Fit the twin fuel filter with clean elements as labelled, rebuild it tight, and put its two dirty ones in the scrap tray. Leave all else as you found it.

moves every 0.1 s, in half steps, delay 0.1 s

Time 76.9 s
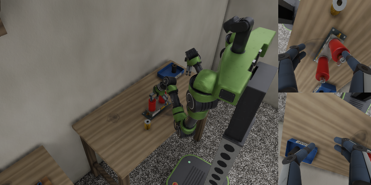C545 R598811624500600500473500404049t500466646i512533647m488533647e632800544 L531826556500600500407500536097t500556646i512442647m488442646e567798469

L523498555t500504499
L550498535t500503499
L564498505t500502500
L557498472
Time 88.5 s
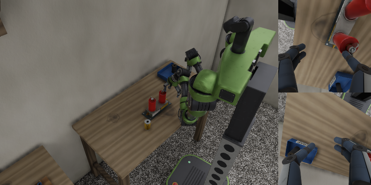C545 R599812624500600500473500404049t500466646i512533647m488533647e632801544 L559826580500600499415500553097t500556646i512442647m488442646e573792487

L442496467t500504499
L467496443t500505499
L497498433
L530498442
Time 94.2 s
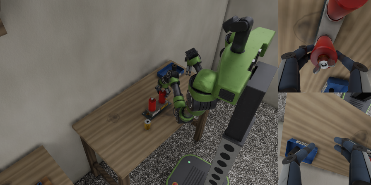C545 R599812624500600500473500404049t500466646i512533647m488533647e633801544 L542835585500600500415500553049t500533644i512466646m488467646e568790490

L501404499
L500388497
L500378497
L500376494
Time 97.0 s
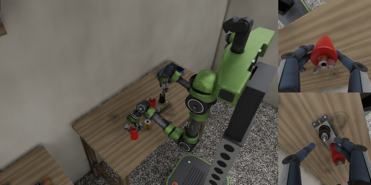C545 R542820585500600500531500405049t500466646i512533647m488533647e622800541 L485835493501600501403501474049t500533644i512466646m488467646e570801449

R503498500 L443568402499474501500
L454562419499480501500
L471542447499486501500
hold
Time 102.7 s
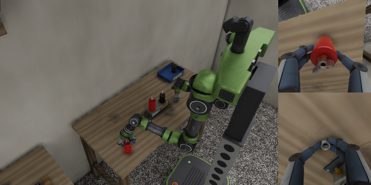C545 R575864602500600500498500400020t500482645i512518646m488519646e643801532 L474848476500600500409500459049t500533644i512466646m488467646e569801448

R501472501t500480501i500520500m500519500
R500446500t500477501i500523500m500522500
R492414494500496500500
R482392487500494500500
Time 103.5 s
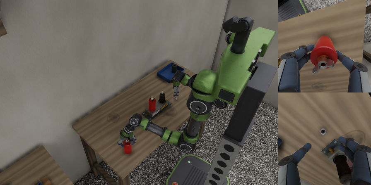C545 R570841600500600500503500400071t500455646i512544647m488544646e641801534 L474848476500600500409500459049t500533644i512466646m488467646e569801448

R440376467499480499500
R424394457497476500500
R405428445497470500500
R393462439499466501500
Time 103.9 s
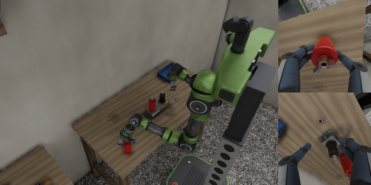C545 R560822595500600500514500401071t500455646i512544647m488544646e633801539 L474848476500600500409500459049t500534645i512467646m488468646e569801448

R405508445500468500500
R427544457500476500500
R457568473
R480574486
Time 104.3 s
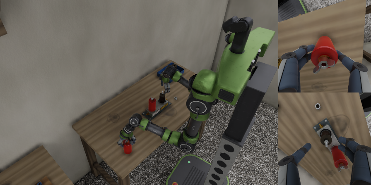C545 R545823587501600500529500404071t500455646i512544647m488544646e625800541 L474848476500600500409500459049t500534645i512467646m488468646e569801448

R494556494
R500532497499498501500
hold
hold
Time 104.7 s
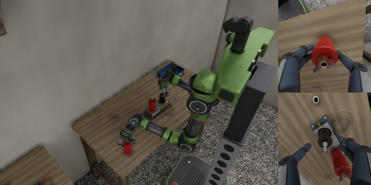C545 R543832585501600500531499405071t500455646i512544647m488544646e626800540 L474848476500600500409500459049t500534645i512467646m488468646e569801448

R503500500
hold
R503502500t500504500i500496500m500496500
R503518500501500501500t500511500i500488500m500488500
R503536500t500512500i500488500m500488500
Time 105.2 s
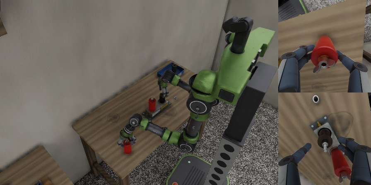C545 R543832585500600499532499405068t500457646i512542647m488542646e626800540 L474848476500600500409500459049t500534645i512467646m488468646e569801448

R503548500t500512500i500488500m500488500
R503550500501500501500t500512500i500488500m500488500
R503536500t500502499i500499500m500499500
R503522500t500506498i500496499m500496499
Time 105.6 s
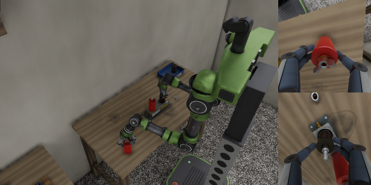C545 R543839586500600500532500405040t500471646i512528647m488528647e628800540 L474848476500600500409500459049t500534645i512467646m488468646e569801448

Rt500510497i500494498m500493498
Rt500513497i500490498m500490498
hold
Rt500512497i500490498m500490498
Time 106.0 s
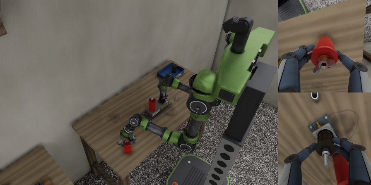C545 R543841586500600500532501405038t500473645i512528646m488528646e629801539 L474848476500600500409500459049t500534645i512467646m488468646e569801448

hold
Rm500490498
R503496500
R503470500
R501438499
R501406499
R501388499
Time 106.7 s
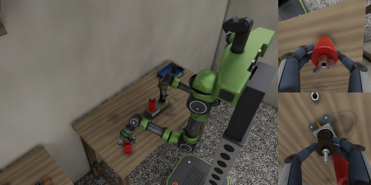C545 R543838586500600500531500405038t500473645i512528646m488528646e628801540 L474848476500600500409500459049t500534645i512467646m488468646e569801448

R504380499
R504378501
R507380513500504500500
R510390530500506500500
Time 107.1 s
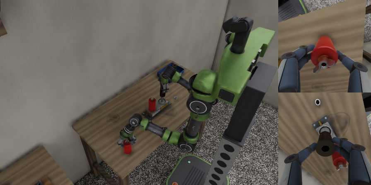C545 R543820586499600501532501405038t500473645i512528646m488528646e623800541 L474848476500600500409500459049t500534645i512467646m488468646e569801448

R518422567500514500500
R524458602500520500500
R531490629500526500500
R532510642500528500500
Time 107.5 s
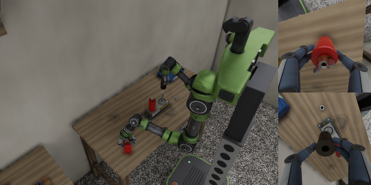C545 R545806594499600500526501403038t500473645i512528646m488528646e616798546 L474848476500600500409500459049t500534645i512467646m488468646e569801448

R535524645500528500500
R535532645500528500500
R534536643500528500500
R534538643503528500500
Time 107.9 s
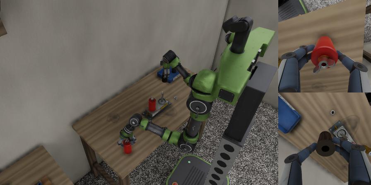C545 R550809616500600499511500401038t500473645i512528646m488528646e613796554 L474848476500600500409500459049t500534645i512467646m488468646e569801448

R534540640503528500500
R534540640503528500500
R534538640501528501500
R532538642501528501500
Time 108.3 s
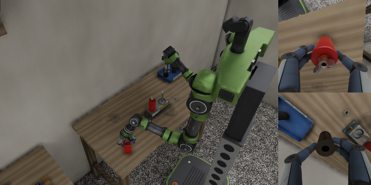C545 R555815638500600500496500400038t500473645i512528646m488528646e610793564 L474848476500600500409500459049t500534645i512467646m488468646e569801448

R532538642501528501500
R532538639503528500500
R530534625503524500500
R524528605503520500500
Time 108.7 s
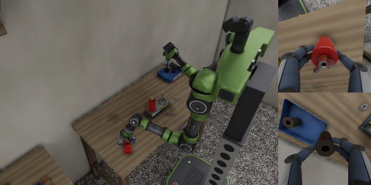C545 R560822661499600499481499402038t500473645i512528646m488528646e607786576 L474848476500600500409500459049t500534645i512467646m488468646e569801448

R516518568501514501500
R509508535
R504502513
hold
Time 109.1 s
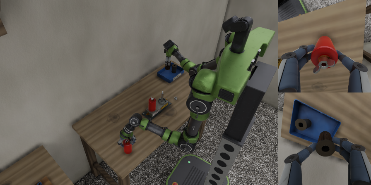C545 R563826674499600500472500404038t500473645i512528646m488528646e605780585 L474848476500600500409500459049t500534645i512467646m488468646e569801448

R501496499501500499500
hold
hold
hold
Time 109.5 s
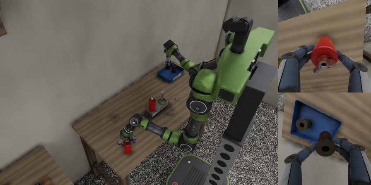C545 R563826675500600500472500404038t500473645i512528646m488528646e605780586 L475848476500600500409500459049t500534645i512467646m488468646e569801448

R501498499
R500502497
R501526496
R502552493t500511498i500490498m500489498
R502578493
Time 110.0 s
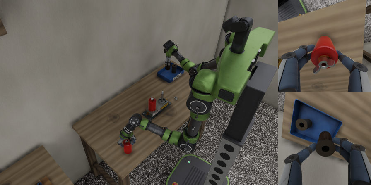C545 R563828675500600500472500404038t500473645i512528646m488528646e605780586 L474848476500600500409500459049t500534645i512467646m488468646e569801448

R500590494
R501596496
R501594496
R503578497
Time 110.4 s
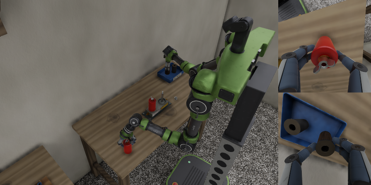C545 R563842674500600500472500404038t500472645i512527646m488527646e605781585 L474848476500600500409500459049t500534645i512467646m488468646e569801448

R501558499
R501534499
hold
hold
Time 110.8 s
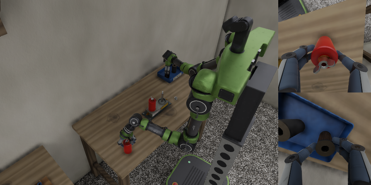C545 R563851674500600500472500404038t500472645i512527646m488527646e605780586 L474848476500600500409500459049t500534645i512467646m488468646e569801448

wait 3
R501500499t500506499i500495499m500495499
R501498499t500499500i500499500m500499500
Rt500498500i500502500m500502500
R503494497t500497500i500503500m500503500
R503472497t500497500i500504500m500504500
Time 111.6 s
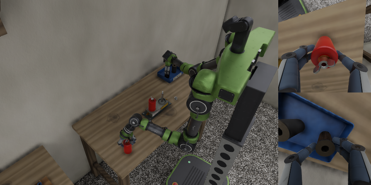C545 R563851674500600501472500404040t500471646i512528646m488528647e605780586 L474848476500600500409500459049t500534645i512467646m488468646e569801448

R502446493t500492500i500508500m500508500
R493424473500496500500t500485500i500515500m500515500
R482418445500488500500t500484500i500515500m500515500
R470426409500480500500t500489500
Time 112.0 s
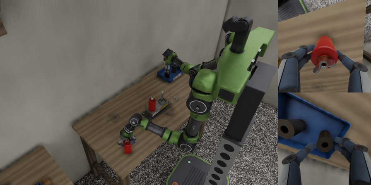C545 R563845674500600501472501404056t500463646i512536647m488536647e605781584 L474848476500600500409500459049t500534645i512467646m488468646e569801448

R462438384500474500500
R456448366500472500500
R455452359500470500500
R455454357499468499500
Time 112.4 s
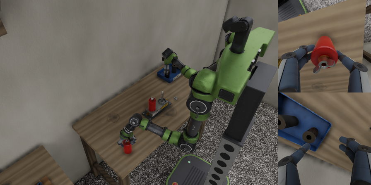C545 R557835658500600501484501401077t500452646i512546646m488546647e608788573 L475848476500600500409500459049t500534645i512467646m488468646e569801448

R455454357497468500500
R454456358497468500500
R454456358497468500500
R454456358500468500500
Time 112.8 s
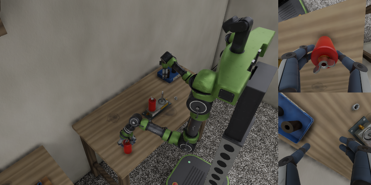C545 R549828636500600501501501400077t500452646i512547646m488547647e611794561 L474848476500600500409500459049t500534645i512467646m488468646e569801448

R454456358500468500500
R454458358500468500500
R454462358497468500500
R454468355497468500500
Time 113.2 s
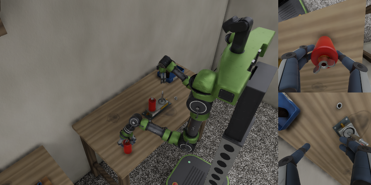C545 R542821614500600501518501402077t500452646i512547646m488547647e613796552 L474848476500600500409500459049t500534645i512467646m488468646e569801448

R454474355497468500500
R454480355497468500500
R452484354497468500500
R452490354499468501500
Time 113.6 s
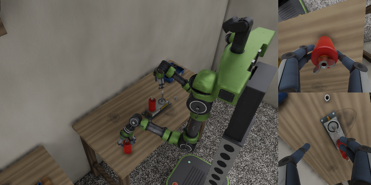C545 R534817592500600501535501406077t500452646i512547646m488547647e613797546 L474848476500600500409500459049t500534645i512467646m488468646e569801448

R452494354500468500500
R454496352500468500500
R454498352499468499500
R452504354497468500500
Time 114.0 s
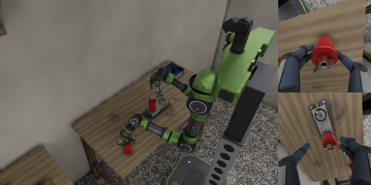C545 R526815569500600501550501414077t500452646i512547646m488547647e611797540 L474848476500600500409500459049t500534645i512467646m488468646e569801448

R452514357497468500500
R456536364499470501500
R462562375499472501500
R467590389499474501500
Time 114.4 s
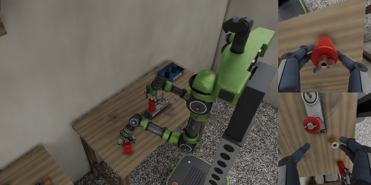C545 R518817547500600501565500424077t500452646i512547646m488547647e608796535 L474848476500600500409500459049t500534645i512467646m488468646e569801448

R470606403499478501500
R476604420499482501500
R481590435499486501500
R489560457499490501500
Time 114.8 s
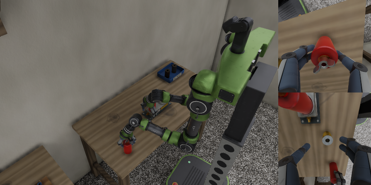C545 R512832530500600501574500432077t500452646i512547646m488547647e608796531 L474848476500600500409500459049t500534645i512467646m488468646e569801448

hold
R500512492
hold
hold
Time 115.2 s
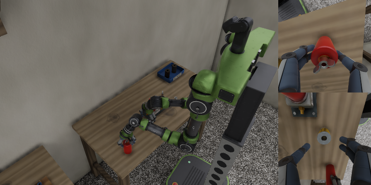C545 R510840525500600500577500436077t500452646i512547646m488547647e608796530 L474848476500600500409500459049t500534645i512467646m488468646e569801448

hold
hold
R504522507t500508500i500491500m500492500
R507546513t500512500i500488500m500488500
R507568513t500512500i500488500m500488500
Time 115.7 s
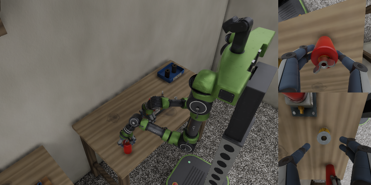C545 R510841525500600500577500436075t500453646i512546646m488546647e608796530 L474848476500600500409500459049t500534645i512467646m488468646e569801448

R506570509t500512500i500488500m500488500
R504552504t500512500i500488500m500488500
R504530501t500512500i500488500m500488500
Rt500503499i500498499m500497499
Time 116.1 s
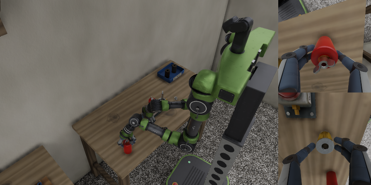C545 R511851526500600500577500436045t500469646i512531647m488531647e609797531 L474848476500600500409500459049t500534645i512467646m488468646e569801448

Rt500506498i500496499m500496499
R503502500t500511496i500493498m500492498
Rt500513496i500491498m500491498
Rt500513497i500490498m500490498
